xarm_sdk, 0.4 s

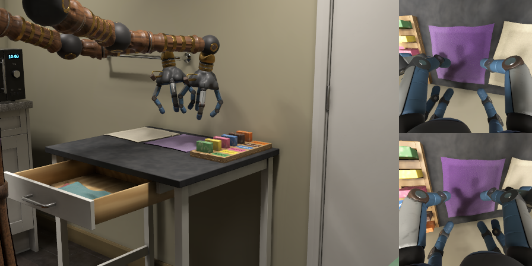R 886 -104 968, 0 21 -98, 71 69 15, 100, tips 0 -60 179, 60 0 179, 0 59 179, -60 0 179. L 886 26 969, 0 -21 -98, -71 69 -15, 99, tips 0 59 179, 60 0 179, 0 -60 179, -59 0 179. Base. Camera -778 -1557 1327, 74 64 -20, 66 -75 0
right.set_servo_cartesian([886.1, -104.1, 967.8, 171.5, -8.7, 135.5])
right.set_gripper_position(434)
right.move_thumb(0.0, -59.9, 179.1)
right.move_index(59.5, -0.1, 179.2)
right.move_middle(-0.1, 59.4, 179.1)
right.move_ring(-59.6, -0.1, 179.1)
left.set_servo_cartesian([886.0, 25.6, 968.6, -171.5, -8.5, -135.2])
left.set_gripper_position(433)
left.move_thumb(0.0, 59.4, 178.7)
left.move_index(59.8, -0.1, 179.0)
left.move_middle(0.1, -59.7, 178.6)
left.move_ring(-59.3, 0.3, 179.0)
base.move(0.0, 0.0, 0.0)

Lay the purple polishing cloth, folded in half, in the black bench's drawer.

right.set_servo_cartesian([886.4, -104.5, 928.5, 171.5, -8.6, 135.5])
right.move_thumb(0.0, -59.6, 179.1)
right.move_index(59.4, -0.1, 179.1)
right.move_middle(-0.1, 59.3, 179.1)
right.move_ring(-59.5, -0.1, 179.0)
left.set_servo_cartesian([885.3, 25.4, 929.0, -171.6, -8.5, -135.2])
left.move_thumb(0.0, 59.5, 178.7)
left.move_index(59.7, -0.1, 178.9)
left.move_middle(0.1, -59.5, 178.6)
left.move_ring(-59.4, 0.3, 178.9)
base.move(0.2, -0.1, 0.0)
